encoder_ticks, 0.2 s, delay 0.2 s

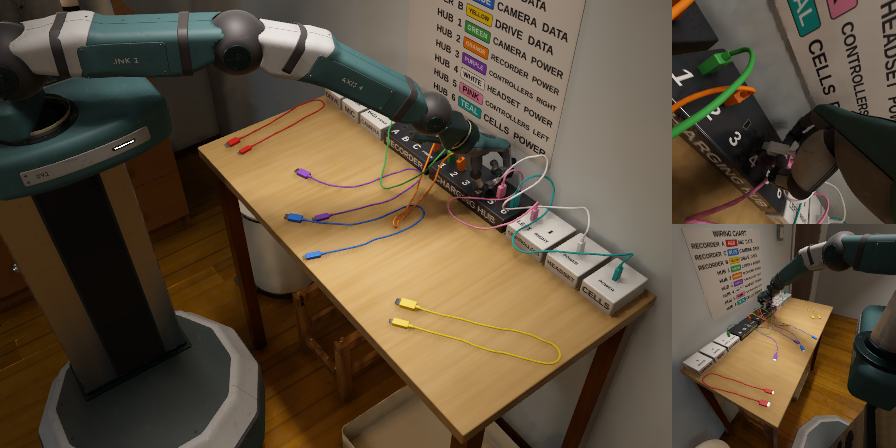R joints -64 85 39 9 -32, 417 714 52, 39 6 -92, 1 100 7, 5, tips 18 33 106, 18 61 108, 6 45 63. Torso joints 699. Base. Camera 1090 -66 897, -63 38 -68, 55 83 -5
1322,3019,2495,2150,1680,5,18,33,106,18,61,108,6,45,63,699,0,0,2048

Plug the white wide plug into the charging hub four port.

1322,3029,2493,2133,1687,0,18,36,105,19,58,106,6,45,65,699,0,0,2048
